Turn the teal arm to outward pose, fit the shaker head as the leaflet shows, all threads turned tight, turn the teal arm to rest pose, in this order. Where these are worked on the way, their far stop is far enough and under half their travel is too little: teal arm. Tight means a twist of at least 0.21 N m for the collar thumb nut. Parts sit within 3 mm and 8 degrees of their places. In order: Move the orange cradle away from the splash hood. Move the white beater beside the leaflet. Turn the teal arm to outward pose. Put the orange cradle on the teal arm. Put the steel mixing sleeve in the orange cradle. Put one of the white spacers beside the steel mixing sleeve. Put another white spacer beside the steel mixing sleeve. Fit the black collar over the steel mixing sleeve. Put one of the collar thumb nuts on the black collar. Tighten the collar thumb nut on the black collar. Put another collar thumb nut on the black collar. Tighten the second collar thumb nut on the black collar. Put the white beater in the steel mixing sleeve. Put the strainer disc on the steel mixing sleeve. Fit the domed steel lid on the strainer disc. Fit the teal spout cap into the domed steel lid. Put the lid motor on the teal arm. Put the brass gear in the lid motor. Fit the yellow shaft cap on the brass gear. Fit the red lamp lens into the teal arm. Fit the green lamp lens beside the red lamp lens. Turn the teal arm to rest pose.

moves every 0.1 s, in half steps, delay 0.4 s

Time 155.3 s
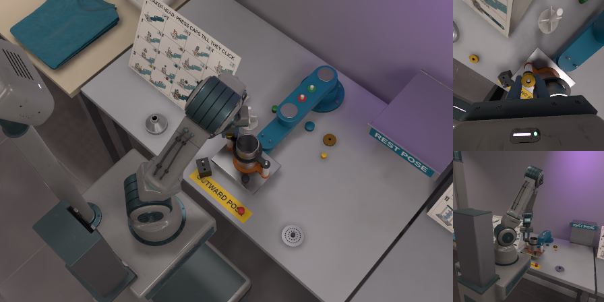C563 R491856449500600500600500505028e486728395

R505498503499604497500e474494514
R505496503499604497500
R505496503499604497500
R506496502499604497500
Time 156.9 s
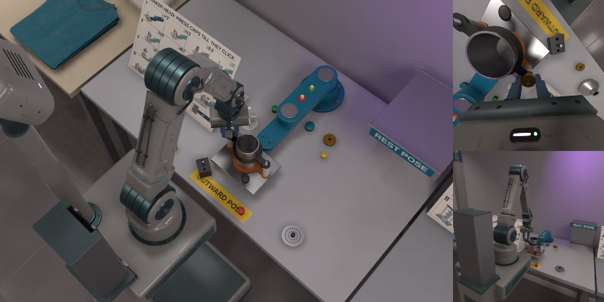C563 R491856449500600500400500492028e465724409

hold
R503496499500498500510
hold
hold
hold
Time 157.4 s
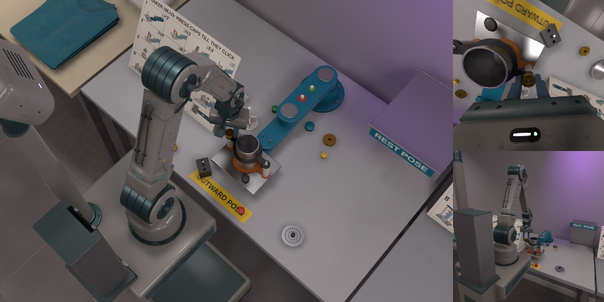C563 R491856449500600500402500522028e463724410

R498500499500496500500
R498500499500462500500
R500500500500420500500
R500500500500400500500e523502484
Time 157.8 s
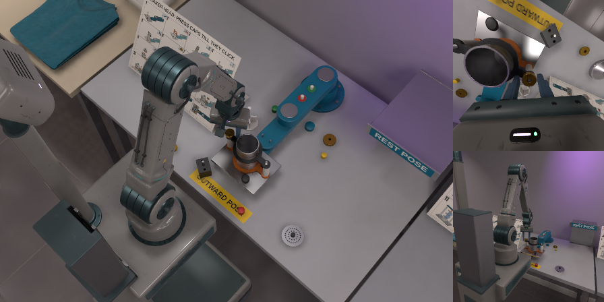C563 R492855449500600500402500521038e463723410

R500500500500396500500
R501500498500396500500
R500500500499396502500
R500500500499396502500
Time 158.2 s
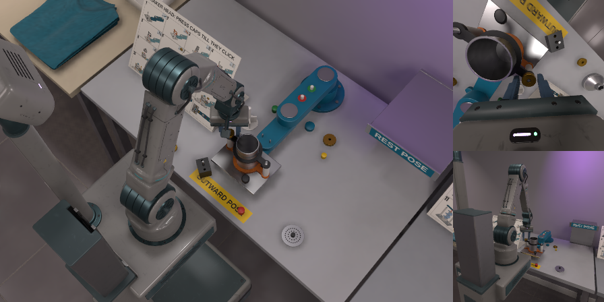C563 R492855449500600500400500492038e464723409

R500500500500396500500
R498500499500396500500
R500500500499396502500e526504481
R500500500501396503500
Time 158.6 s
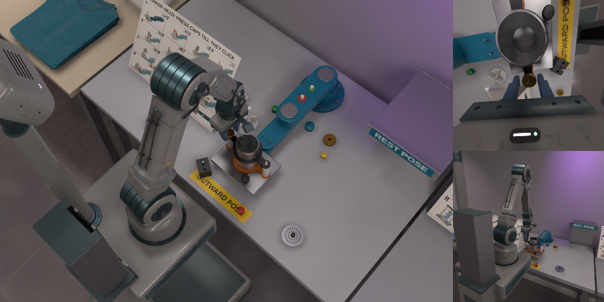C563 R492855449500600500435500424038e469724406

R501500498502398501500
R500500500500398500500
R499500502500396500500
R500500500500396500500e532510480
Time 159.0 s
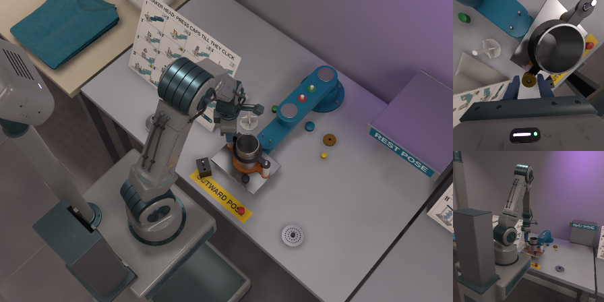C563 R492855449500600500507500400038e473724403

R499500497500396500500
R500500500499396502500
R500502500499396502500
R500502500500396500500
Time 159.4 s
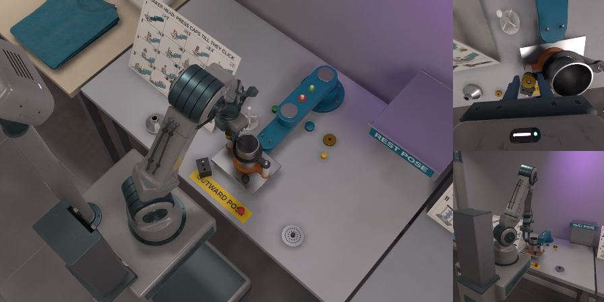C563 R492855449500600500575500433038e478725399

R500500500500396500500e536518473
R500500500500396500500
R500500500501398503500
R500500500501398503500
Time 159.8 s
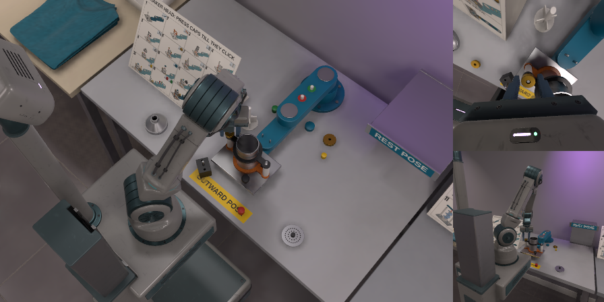C563 R492855449500600500600500505038e485728395

R500500500500396500500
R500500500500396500500e543530473
R500500500500396500500
R500502500502396501500
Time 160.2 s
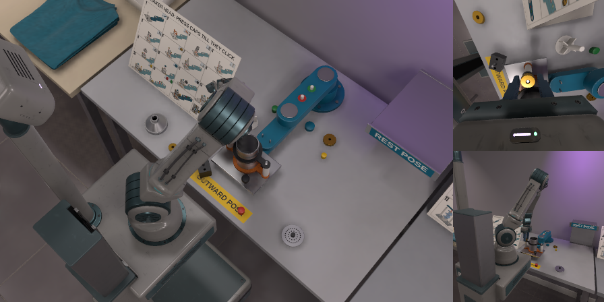C563 R492855449500600500568500574038e493732389

R500502500502400501500
R500500500500436500500
R500500500500476500500
Re507506497
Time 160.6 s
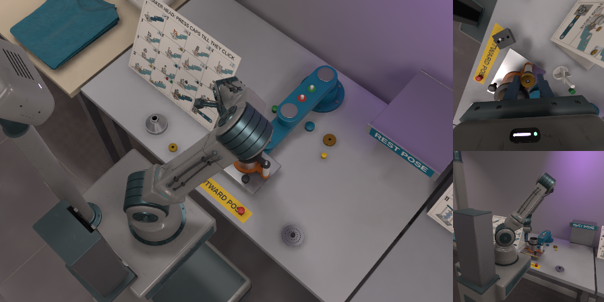C563 R492855449500600500497500600038e503739384

R500500500500500500482
hold
hold
hold
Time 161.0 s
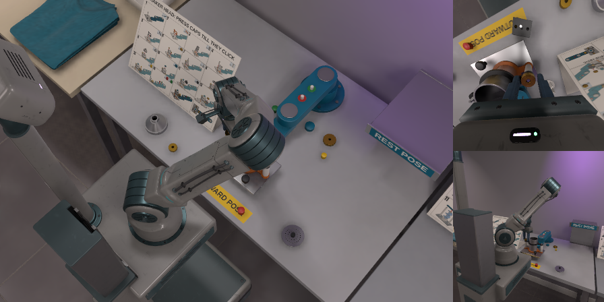C563 R492855449500600500450500587038e508743381

R500500500500506500500
R500500500500540500500
R500500500500582500500
R500500500500604500500
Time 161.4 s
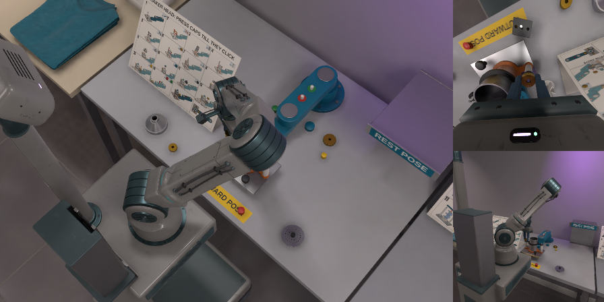C563 R492855449500600500450500587028e509744381

R499500502498606499500
R499500502498606499500e458468528
R499498502498608499500
R501498503498608499500
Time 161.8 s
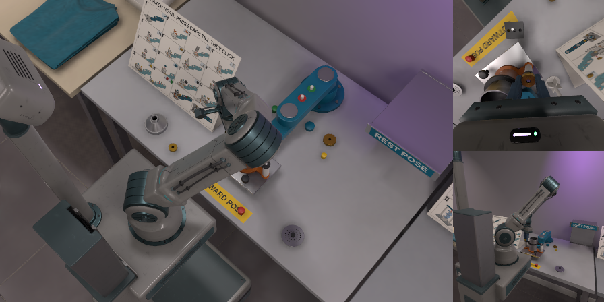C563 R492855449500600500478500598028e505741383

R501498503498606499500
R501498503499606497500e463480524
R501498503499608497500
R502498504501608498500
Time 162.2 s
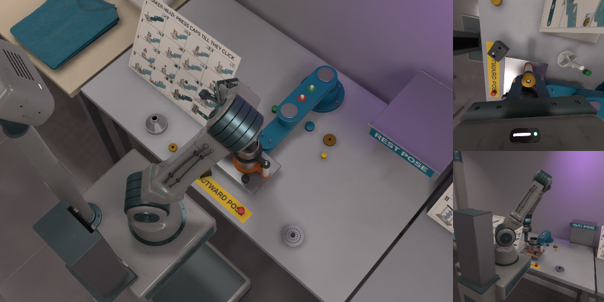C563 R492855449500600500555500583028e495733388

R502498504501606498500
R502498504501606498500
R502498504499608497490
R502498504499608497500
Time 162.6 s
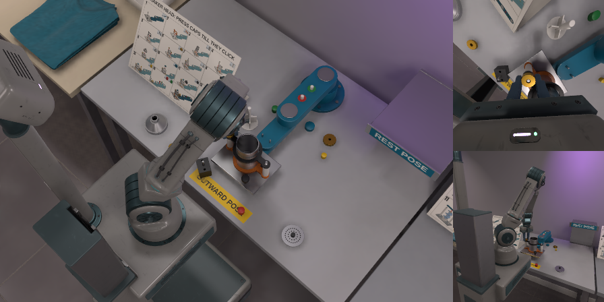C563 R492856449500600500598500519028e487729394

R505498503499606497500
R505498503499606497500e479494515
R505496503499608497500
R505496503499608497500
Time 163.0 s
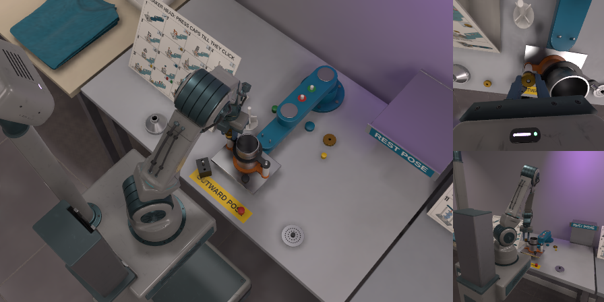C563 R491856449500600500582500443028e480726399

R506496502499606497500
R504496500498606499500
R504496500498608499500
R504496500499608497500
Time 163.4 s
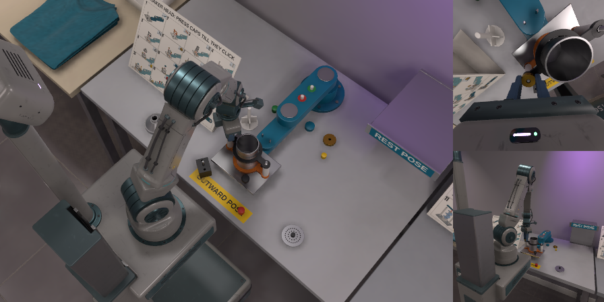C563 R491856449499600500516500401027e475725402

R504496500498606499500
R504496500498606499500
R504496500498602499500e485498509
R503496499498568499500
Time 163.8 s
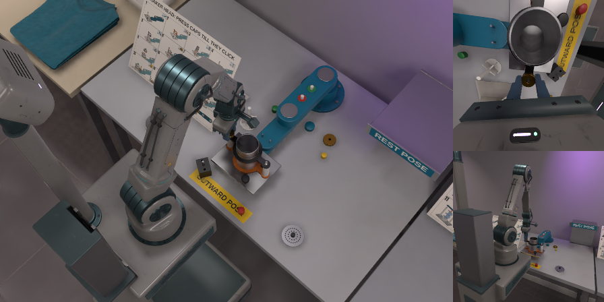C563 R491856449499600500440500420027e469724406

R503496499498528499500
hold
hold
R503496499501502498510
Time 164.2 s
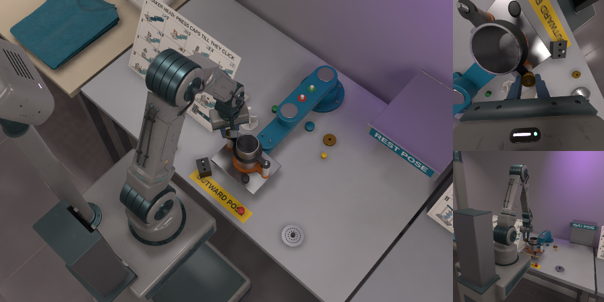C563 R491856449499600500401500485027e466724409

hold
hold
hold
R500500500499496502500
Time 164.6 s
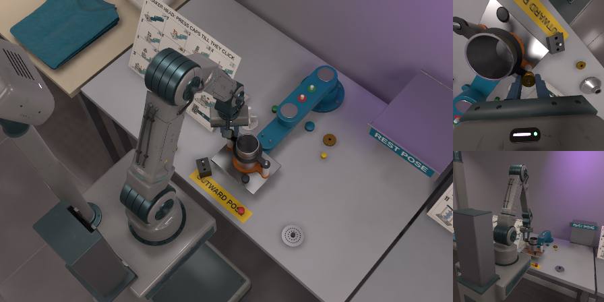C563 R491856449500600500400500496027e465724409

R500500500499460502500
R500500500500420500500
R500500500500400500500
R498500499500396500500
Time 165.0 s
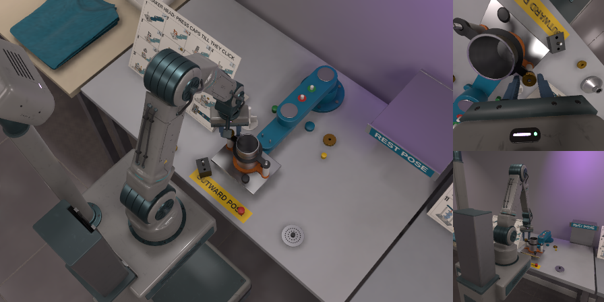C563 R492855449500600500400500497037e465723409

R500500500500396500500
R500500500499396502500
R500500500499396502500e528504482
R500502500501396503500
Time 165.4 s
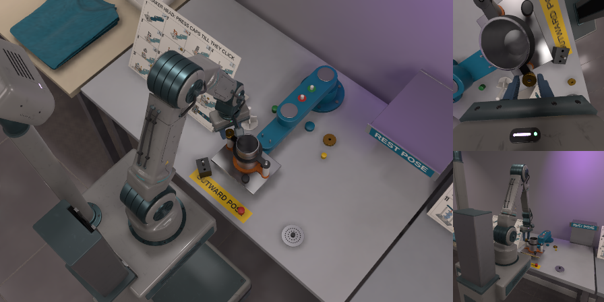C563 R492855449500600500413500450037e467723407

R501500498502396501500
R500498500500400500500
R498488499500434500500
R500476500500474500500
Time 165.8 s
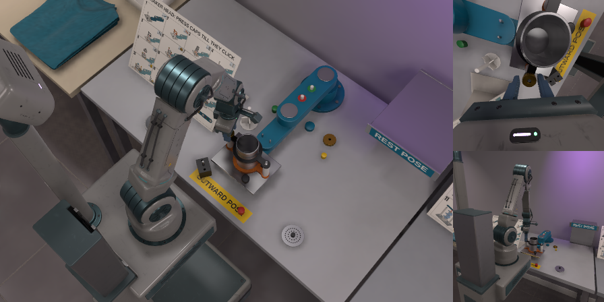C563 R492855449500600500473500404037e471724404

R497466501
R492462502500498500500
R476472504499488502500
R459486504500478500511
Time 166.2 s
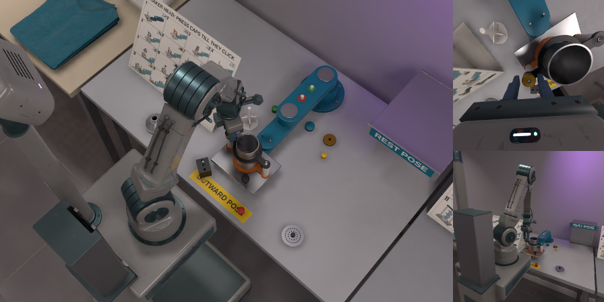C563 R492854449500600500539500408037e475724401

R442506505500470500500
R431522508500464500500
R430532509500462500500
R427532510499462502500
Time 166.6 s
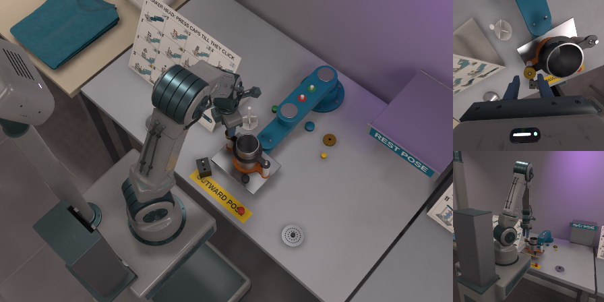C563 R489847450500600500544500410037e469721397

R427532510499462502500
R428532508500462500500e508512536
R429532507500462500500e503514540
R430532509502462501500
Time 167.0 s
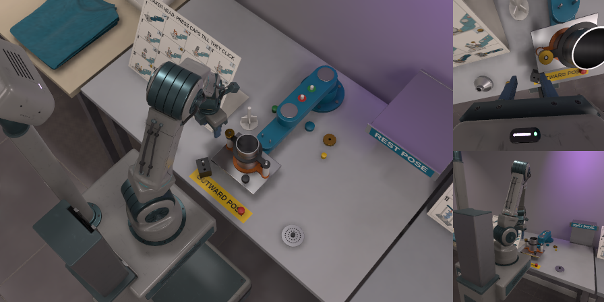C563 R476851451501600500565500424048e467721400

R430540509502464501500
R435550508500466500500
R451560506500474500500
R469564504500482500500
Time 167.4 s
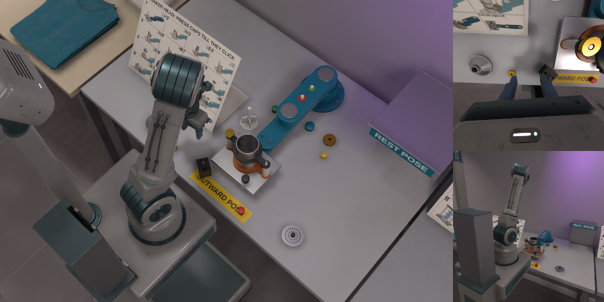C563 R460858452501600500584499446048e467724408

R483554501
R494536501500496500500
R500516500
R501504498
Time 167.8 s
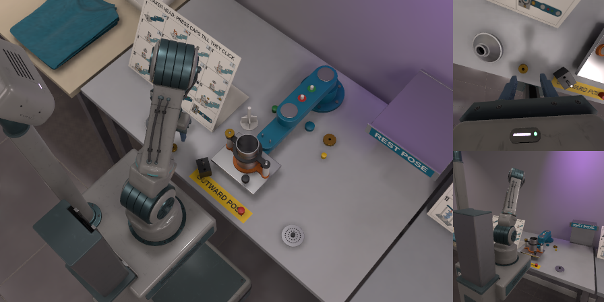C563 R446869454500600500595500468048e463729423

hold
R500500500
hold
R497512501
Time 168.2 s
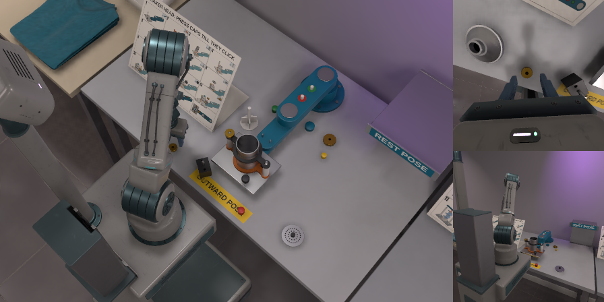C563 R444877454500600500596500473048e458734433

R494526498
R493538500
R497544501
R500536500
